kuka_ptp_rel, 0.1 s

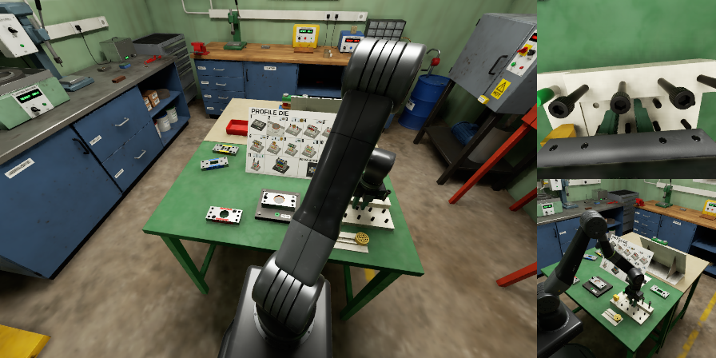R joints 23 43 94 0 43 -24, 464 -243 900, -1 0 -100, 2 -100 0, 22. Torso joints 493. Base. Camera -88 14 1538, 70 13 -70, 18 -98 0

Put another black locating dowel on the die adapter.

; hold
